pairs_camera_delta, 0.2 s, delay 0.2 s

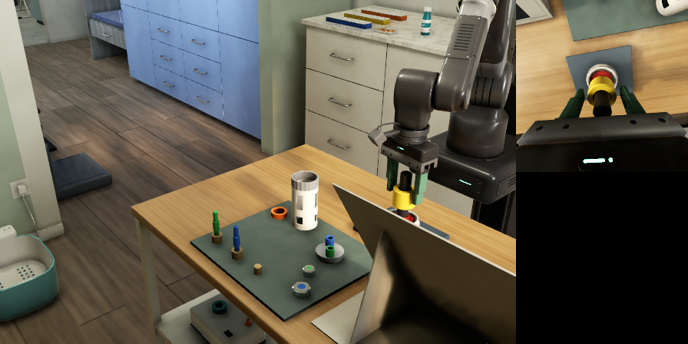R 308 41 1168, 3 89 45, -55 -37 75, 63. Base. Camera 680, -3 -89 -45

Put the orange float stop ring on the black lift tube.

position x=+0 y=-13 z=-7 rotation rx=-0.1 ry=+0.0 rz=+0.0 | base forward=+0 left=+0 turn_left=+0.0
